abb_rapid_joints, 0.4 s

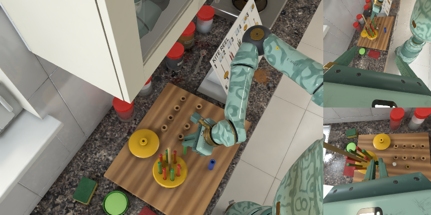R joints 93 45 -112 128 67 -94 -48, 450 -192 292, 61 -9 -79, -16 -99 0, 11. L joints 71 70 -46 105 -84 100 -109, 403 261 511, 7 -74 -67, -88 27 -39, 110. Torso joints 528. Camera 441 228 1325, 10 -46 -88, -99 -14 -3
T_ROB_R: MoveAbsJ [92.8,44.8,-111.8,127.9,67.3,-94.4,-48.1], vmax, fine, tool0;
T_ROB_R: g_MoveTo 10.6;
T_ROB_L: MoveAbsJ [71.2,70.2,-46.3,105.0,-84.5,100.0,-108.8], vmax, fine, tool0;
T_ROB_L: g_MoveTo 110.0;
Set_torso [528.2];

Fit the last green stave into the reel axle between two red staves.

T_ROB_R: MoveAbsJ [92.0,34.6,-110.3,122.4,71.3,-97.7,-43.2], vmax, fine, tool0;
T_ROB_R: g_MoveTo 0.0;
T_ROB_L: MoveAbsJ [71.1,70.2,-46.3,105.0,-84.4,99.9,-108.7], vmax, fine, tool0;
